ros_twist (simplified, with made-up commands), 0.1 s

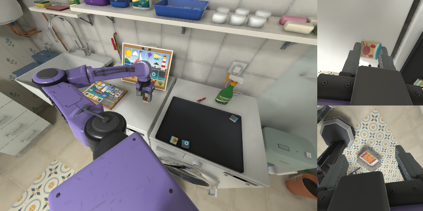R 258 -561 464, 0 0 -100, 0 -100 0, 94. L 334 456 88, 0 0 -100, 46 -89 1, 37. Base. Head 50 52. Camera 98 58 609, 39 47 -79, 77 -64 0

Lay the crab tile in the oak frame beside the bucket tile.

right_twist: {linear: {x: 0.000, y: 0.000, z: 0.000}, angular: {x: 0.00, y: 0.00, z: 0.00}}
right_gripper: {position: 0.094}
left_twist: {linear: {x: -0.183, y: 0.242, z: -0.012}, angular: {x: -0.01, y: -0.01, z: 1.49}}
left_gripper: {position: 0.000}
cmd_vel: {linear: {x: 0.000, y: 0.000}, angular: {z: 0.00}}
head: {pan: 0.00, tilt: 0.00}
